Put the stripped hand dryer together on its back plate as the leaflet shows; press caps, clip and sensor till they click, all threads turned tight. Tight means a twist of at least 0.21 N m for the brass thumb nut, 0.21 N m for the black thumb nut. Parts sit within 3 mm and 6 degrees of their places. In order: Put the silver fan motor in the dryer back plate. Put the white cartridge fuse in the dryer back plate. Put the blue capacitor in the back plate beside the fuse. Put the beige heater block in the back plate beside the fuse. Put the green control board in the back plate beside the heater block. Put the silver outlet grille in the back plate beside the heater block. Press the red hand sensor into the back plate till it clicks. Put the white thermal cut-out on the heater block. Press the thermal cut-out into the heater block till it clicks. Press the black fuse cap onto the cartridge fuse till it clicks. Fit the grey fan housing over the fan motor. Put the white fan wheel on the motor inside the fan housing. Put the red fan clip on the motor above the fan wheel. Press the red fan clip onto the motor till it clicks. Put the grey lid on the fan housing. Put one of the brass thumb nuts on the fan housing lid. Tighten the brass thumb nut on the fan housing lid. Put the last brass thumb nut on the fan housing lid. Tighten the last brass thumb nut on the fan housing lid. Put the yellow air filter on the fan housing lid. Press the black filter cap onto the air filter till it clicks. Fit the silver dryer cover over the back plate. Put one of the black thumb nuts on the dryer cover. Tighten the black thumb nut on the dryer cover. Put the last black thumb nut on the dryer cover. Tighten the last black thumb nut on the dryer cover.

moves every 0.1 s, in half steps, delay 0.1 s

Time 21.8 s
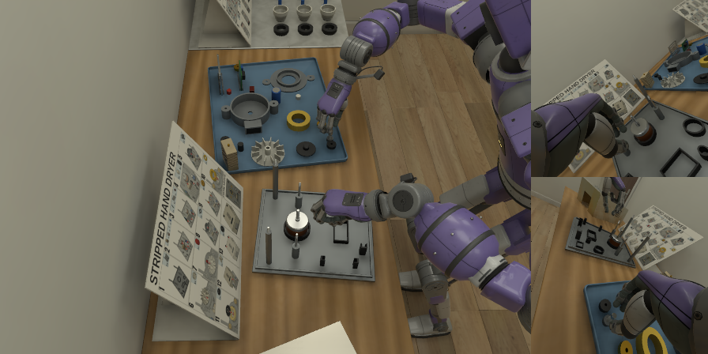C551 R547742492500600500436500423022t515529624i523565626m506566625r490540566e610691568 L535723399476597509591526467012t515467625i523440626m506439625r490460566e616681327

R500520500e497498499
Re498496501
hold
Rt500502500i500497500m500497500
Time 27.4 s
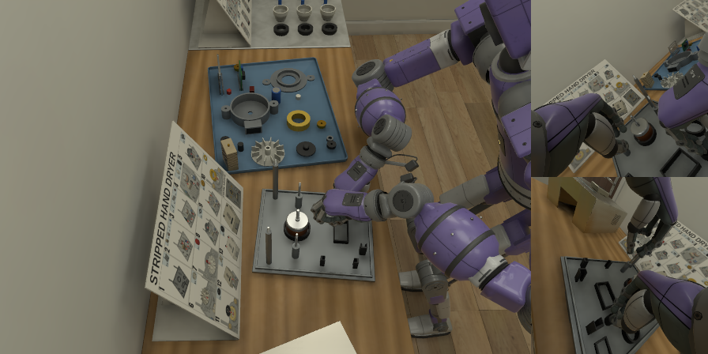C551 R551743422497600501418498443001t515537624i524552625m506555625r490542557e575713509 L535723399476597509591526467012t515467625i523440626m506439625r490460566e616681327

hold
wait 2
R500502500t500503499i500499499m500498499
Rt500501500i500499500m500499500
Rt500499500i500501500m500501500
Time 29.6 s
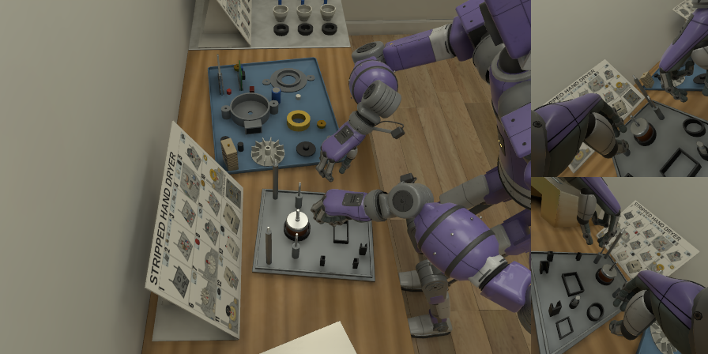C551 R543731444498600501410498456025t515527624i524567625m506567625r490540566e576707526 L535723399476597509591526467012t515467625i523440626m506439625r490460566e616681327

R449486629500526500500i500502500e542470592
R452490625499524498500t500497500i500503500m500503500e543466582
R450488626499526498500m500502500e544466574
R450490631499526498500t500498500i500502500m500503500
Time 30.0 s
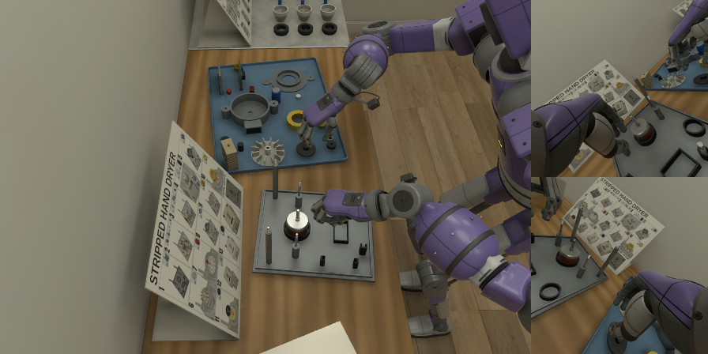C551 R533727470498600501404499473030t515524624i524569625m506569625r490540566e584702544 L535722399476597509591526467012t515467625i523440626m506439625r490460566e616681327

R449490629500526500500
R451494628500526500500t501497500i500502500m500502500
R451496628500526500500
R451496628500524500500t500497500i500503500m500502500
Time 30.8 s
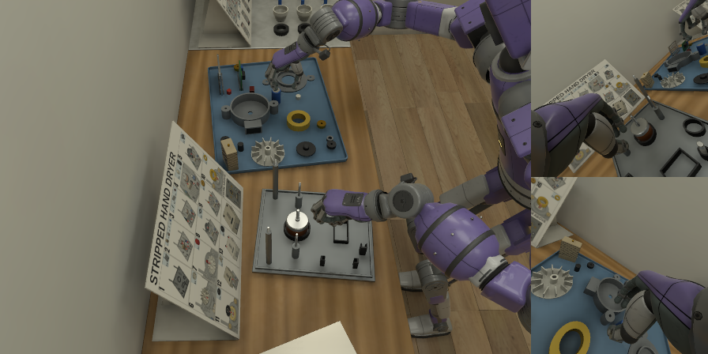C551 R512725523500600500400500508040t515519624i524574625m506574625r490540566e599691562 L535722399476597509591526467012t515467625i523440626m506439625r490460566e616681327

R482540547
R496542512
R501524497
R501506497
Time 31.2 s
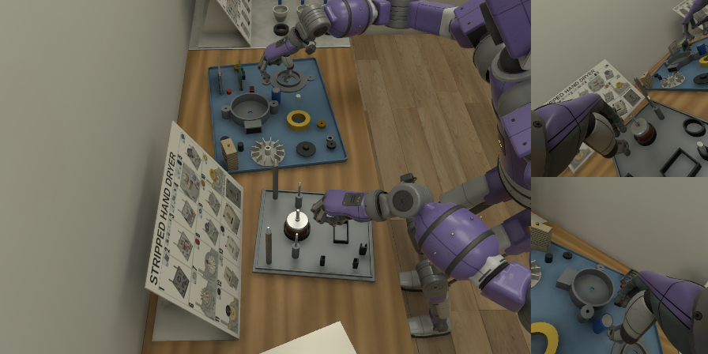C551 R508731535501600500401501516041t515519624i524575625m506575625r490540566e600692562 L535723399476597509591526467012t515467625i523440626m506439625r490460566e616681327

hold
hold
hold
R500516500
R499532498
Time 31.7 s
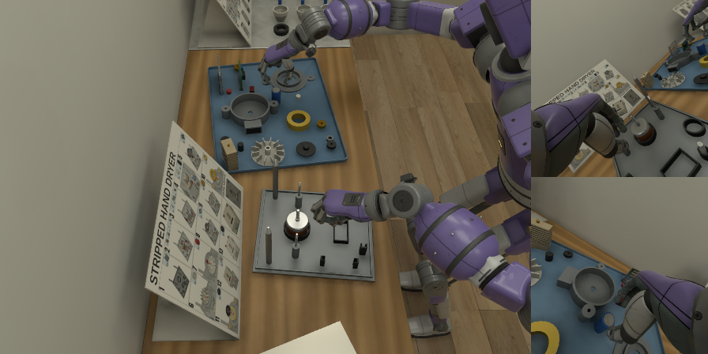C551 R508732535500600500401500516041t515519624i524575625m506575625r490540566e600692562 L535723399476597509591526467012t515467625i523440626m506439625r490460566e616681327

R499540498
R500538500501502502500
R500536500
R500532500
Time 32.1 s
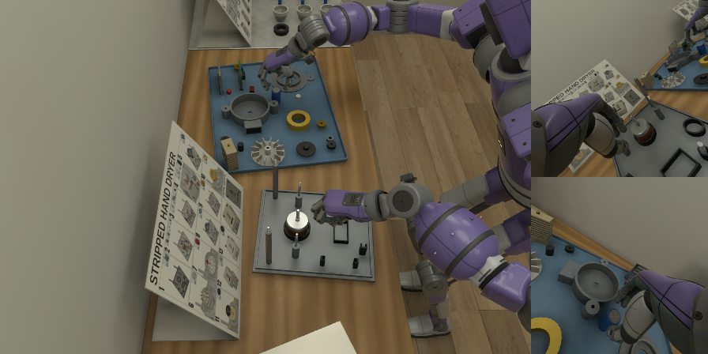C551 R508739534500600500401500516041t515519624i524575625m506575625r490540566e601695562 L535723399476597509591526467012t515467625i523440626m506439625r490460566e616681327

R500520500
hold
hold
Rt500502500i500497500m500497500
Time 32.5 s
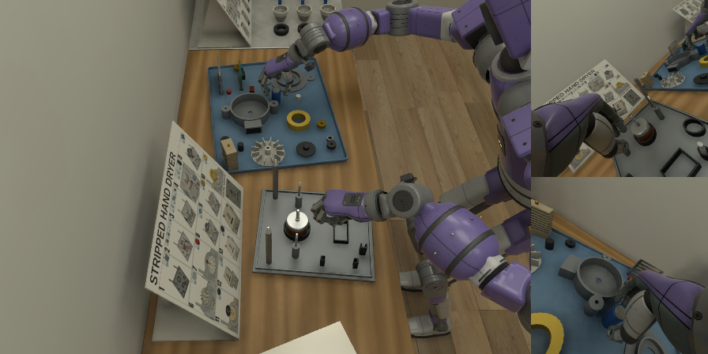C551 R508743534500600500401499517041t515519624i524575625m506575625r490540566e601697561 L535723399476597509591526467012t515467625i523440626m506439625r490460566e616681327

Rt500508500i500492500m500491500
Rt500511500i500489500m500488500
Rt500501500i499500500m500499500
Rt500505499i499498499m500498499r500500499
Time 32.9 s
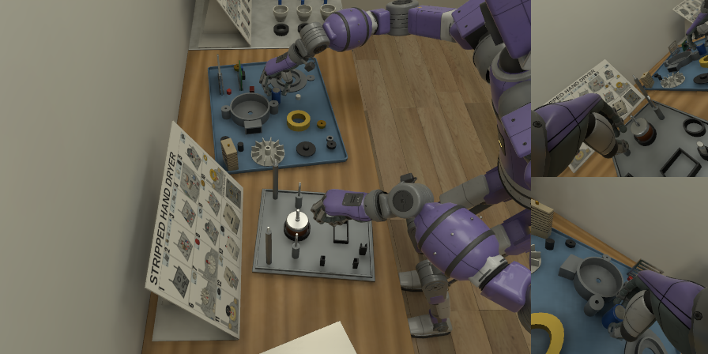C551 R508743534499600500401499517027t515525624i524567625m507567626r490540566e601697561 L535723399476597509591526467012t515467625i523440626m506439625r490460566e616681327

Rt501510498i499496499m500496498r500500497
Rt501514497i499492499m499493498
Rr500500497
Rt500508498i500495499r500500497
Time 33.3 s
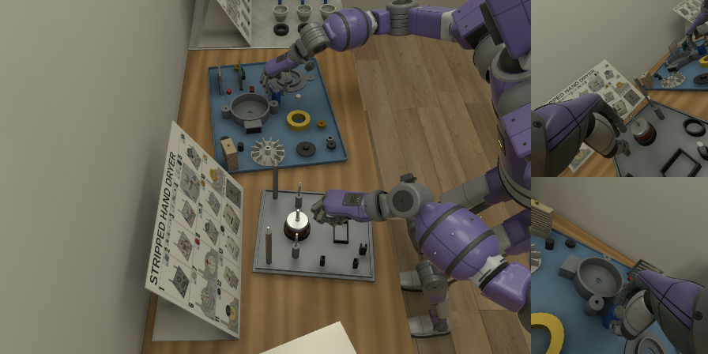C551 R508743534499600500401499517024t515528624i523567625m507567625r490540564e601697561 L535723399476597509591526467012t515467625i523440626m506439625r490460566e616681327

Rm500495499
Rr500500497
R500496500
R500472500i499496499m500496498r500501497
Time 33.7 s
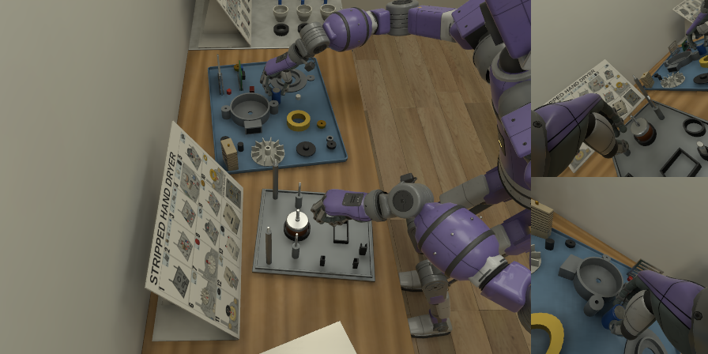C551 R508743534499600500401499517023t515528624i524566625m506566625r490540560e601697561 L535723399476597509591526467012t515467625i523440626m506439625r490460566e616681327

R501444494500498500500e493476507
R510422470500492500500e491470508
R521420439500486500500r500501499
R532446404499480498500
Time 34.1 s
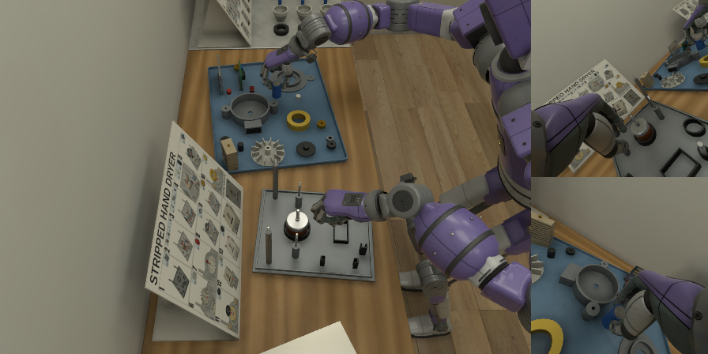C551 R508734532499600501401499515024t515528624i523566625m506566625r490541557e601693562 L535723399476597509591526467012t515467625i523440626m506439625r490460566e616681327

R540476380499474498500t501510497i499495498m500495498r500501499
R545496365499470498500t501512497i499494498m500494498r500501499
R545500362500470500500
R546502364500470500500e462522463
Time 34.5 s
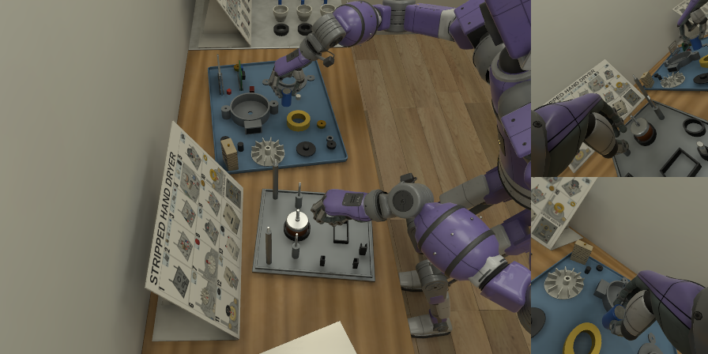C551 R516726510500600500400500498023t515528624i523566625m506566625r490543556e597694559 L535723399476597509591526467012t515467625i523440626m506439625r490460566e616681327

R546502364499470498500t501512497e458520456
R546502367499472498500e454522446
R545504362497470499500t501510498i500495499m500495499e452526436
R545504362497470499500t501512497i500494499m500494498e451528430
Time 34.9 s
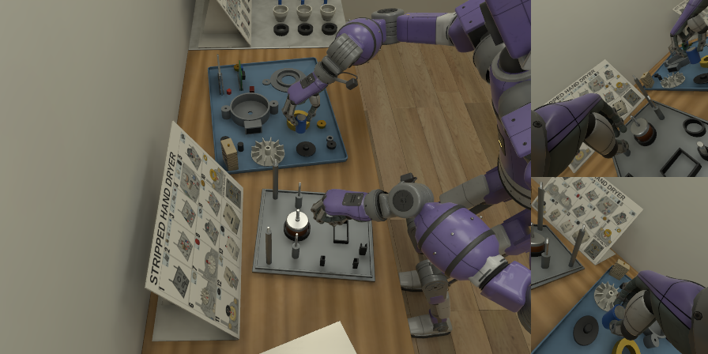C551 R526727483500600500403500478023t515528624i523566625m506566625r490543556e588699550 L535722399476597509591526467012t515467625i523440626m506439625r490460566e616681327

R545504365499470498500e451524422
R545504365499470498500t501508498i499496499m500496498e453522414
R545506365498470501500t501509498i499495499e457518409
R542514376498474501500t501508498i499496499m500496499e466518413
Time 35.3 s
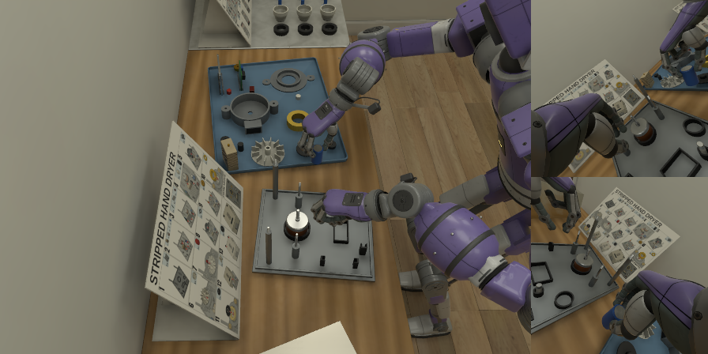C551 R535728455500600499410500457023t515528624i524566625m506566625r490543556e578703534 L535722399476597509591526467012t515467625i523440626m506439625r490460566e616681327

R537522391498476501500
R522536434499486498500t501509498i499495499
R511548472499494498500t501510497i499494498m500495498
R500534500t501512497m500494498
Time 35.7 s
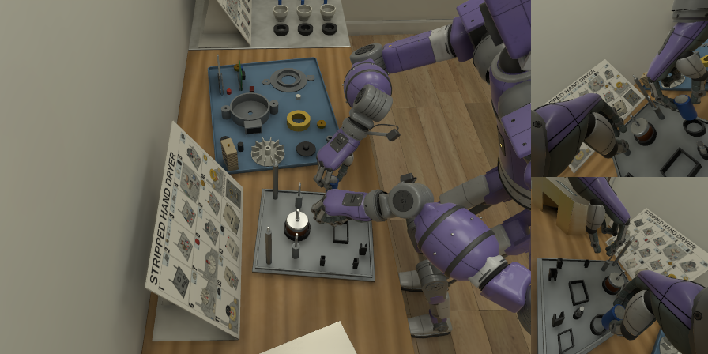C551 R542732433500600499418500443024t515528624i523566625m506566625r490543556e573707519 L535723399476597509591526467012t515467625i523440626m506439625r490460566e616681327

R499514503t500508498i500495498m500496498
Ri500496499m500496499
hold
hold
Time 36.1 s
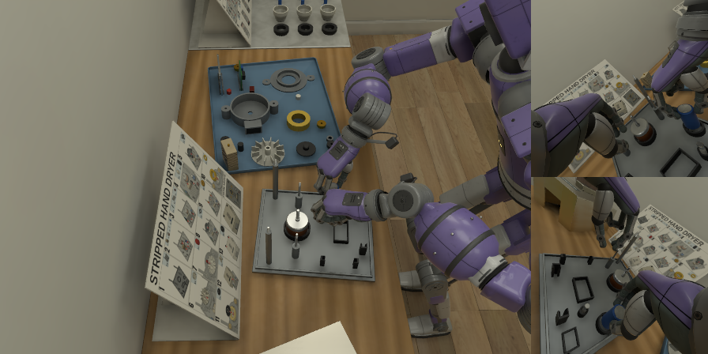C551 R542737433500600499418500443023t515528624i524566625m507566625r490543556e575710519 L535722399476597509591526467012t515467625i523440626m506439625r490460566e616681327

hold
R500504500
R500506500
R500508500502498499500
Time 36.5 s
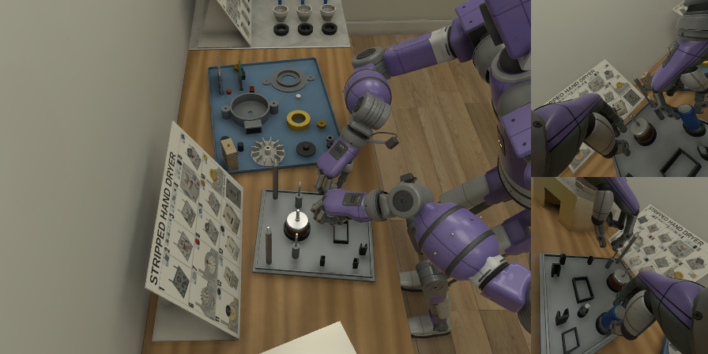C551 R542737433500600499418500443024t515528624i524566625m507567625r490543556e575710519 L535723399476597509591526467012t515467625i523440626m506439625r490460566e616681327

R498508501
R500506500
R500506500
R500506500
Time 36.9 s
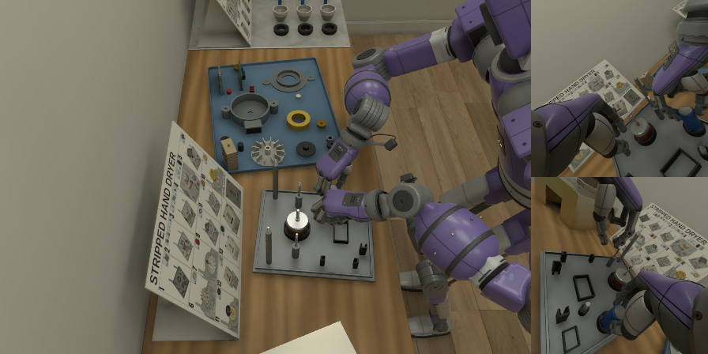C551 R542739433501600499418501443024t515528624i524566625m507567625r490543556e575710519 L535723399476597509591526467012t515467625i523440626m506439625r490460566e616681327

R500506500
R500504500
Rt502508498i499495499
hold
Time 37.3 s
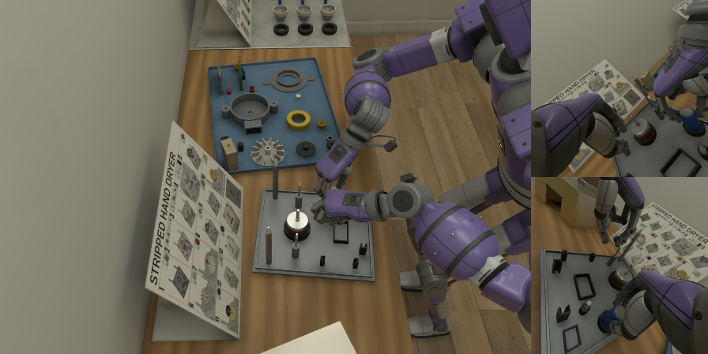C551 R542740433501600499418500443024t515528624i524566625m507567625r490543556e576711519 L535723399476597509591526467012t515467625i523440626m506439625r490460566e616681327

hold
hold
R500506500
R500510500
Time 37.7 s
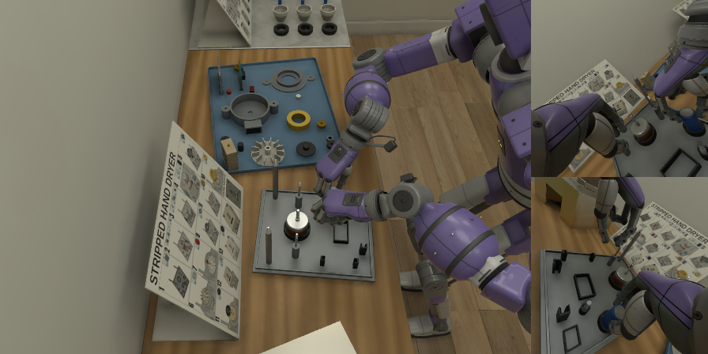C551 R542740433501600499418500443024t516528624i524566625m507566625r490543556e576711519 L535723399476597509591526467012t515467625i523440626m506439625r490460566e616681327

R500512500
R500508500
R500506500
hold
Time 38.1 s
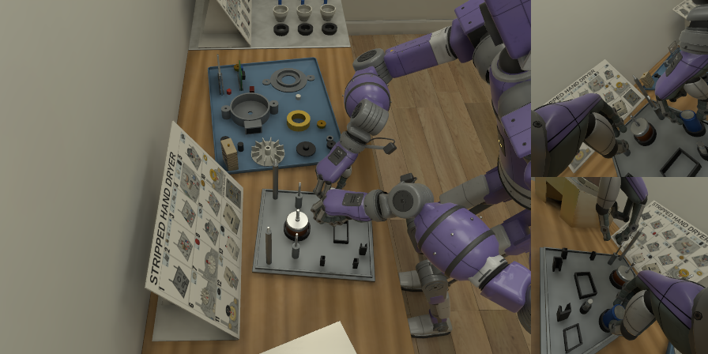C551 R542742433501600499418500443024t516528624i524566625m507566625r490543556e576712519 L535723399476597509591526467012t515467625i523440626m506439625r490460566e616681327

hold
Rt500504499i500498499m500498499
Rt500501500i500501500m500500501
Rt500499500m500501500
Rt500499500i500502500m500502500
Rt500498500i500502500m500503499
Rt500497500i500503500m500503500
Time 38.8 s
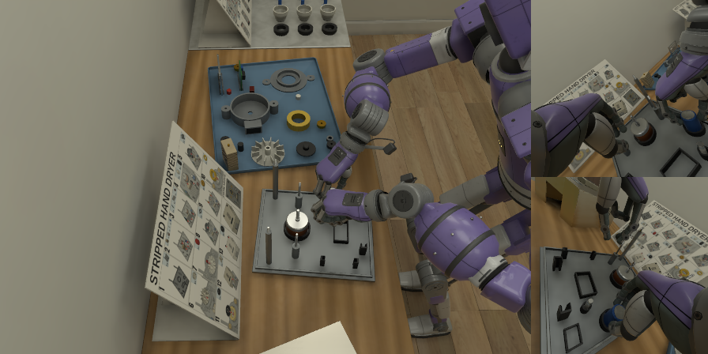C551 R542742433501600499418500443027t516526624i524567625m507567625r490543556e576712519 L535723399476597509591526467012t515467625i523440626m506439625r490460566e616681327

Rt500494500i500506500m500506500r500499504
Rr500499505
Rr500499506
Rt499499500r500499505
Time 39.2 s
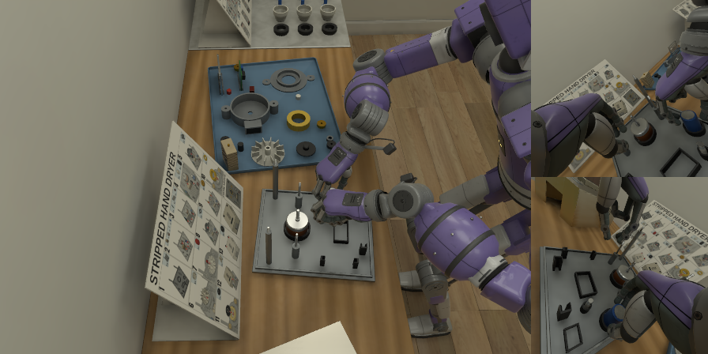C551 R542742433501600499418500443037t516521624i524573625m507573625r490542559e576712519 L535723399476597509591526467012t515467625i523440626m506439625r490460566e616681327

R500486500r500499505 L491500489
R500462500 L474500469
R489438512501502502500r500499502 L450500444
R467428530501506502500e479458516 L432500422
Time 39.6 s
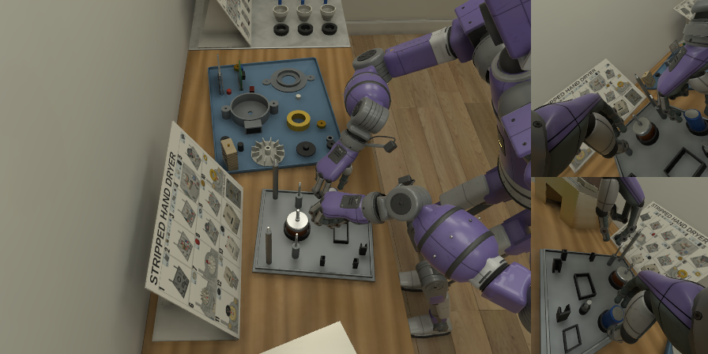C551 R542739433501600499418500443040t515520624i524574625m507574625r490541565e575711519 L533723397476597509591526467012t515467625i523440626m506439625r490460566e617681327

R440430555500512500500t500499500i500501500m500501500e483452530 L429500417
R416444572500514500500e491456539 L442500435
R398458581500516500500e495462536 L462500458
R386470577500514500500e492464524 L483500480
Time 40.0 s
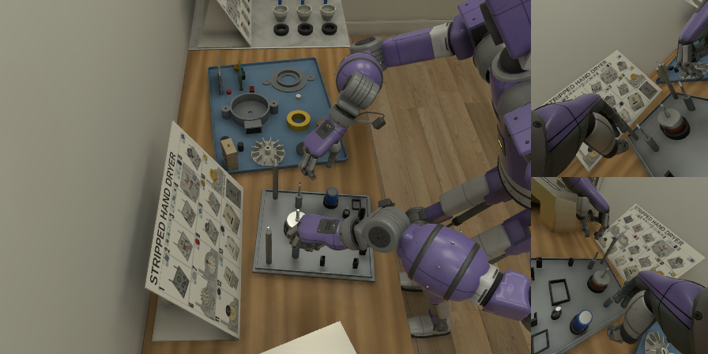C551 R531725443500600500414500448041t515519624i524575625m507575625r490540566e572702524 L520723382476597509591526467012t515467625i523440626m506439625r490460566e616679327

R378478565500512500500
R369484562501512502500
R369488555501512502500 L500500500
R365492552501512502500
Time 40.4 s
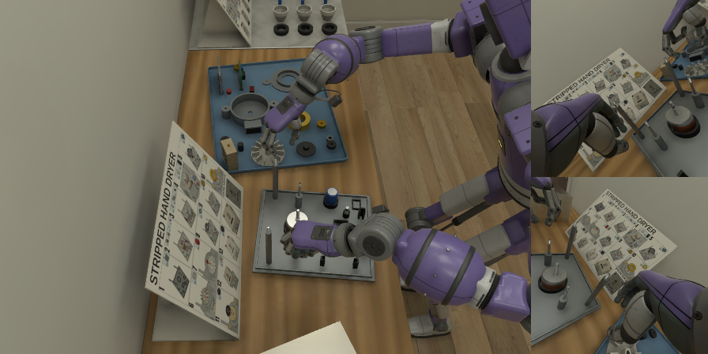C551 R507720457501600500410501456041t515519624i524575625m507575625r490540566e570695526 L518722379476597509591526467012t515467625i523440626m506439625r490460566e615679327

R372496545501510502500
R379502544499508503500
R405516534500506504500
R448538519
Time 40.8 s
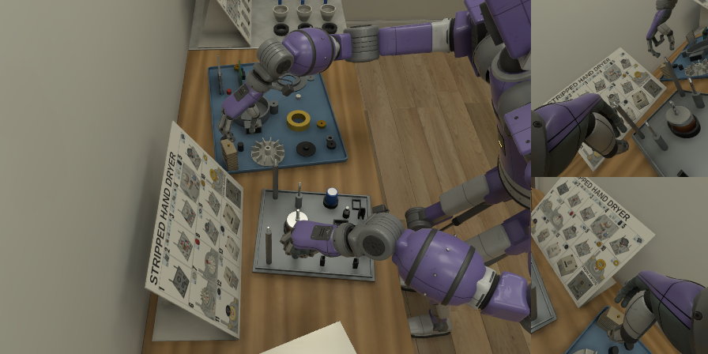C551 R481719467502600499407501463041t515519624i524575625m507575625r490540566e564687516 L518722379476597509591526467012t515467625i523440626m506439625r490460566e615679327

R482544505502502503500
R499530498
hold
hold
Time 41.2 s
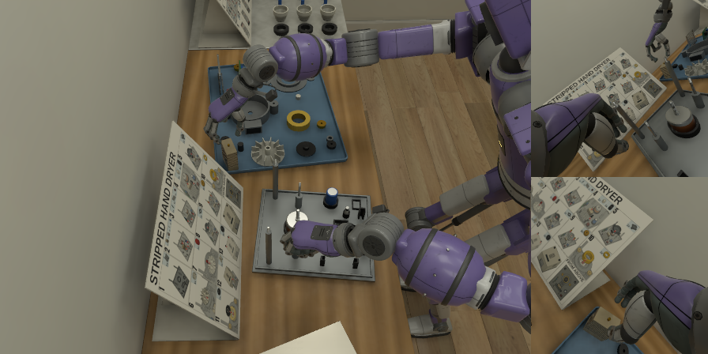C551 R474726469500600500406500465041t515519624i524575625m507575625r490540566e563687511 L518722379476597509591526467012t515467625i523440626m506439625r490460566e615679328

hold
hold
R499516498
R499532498
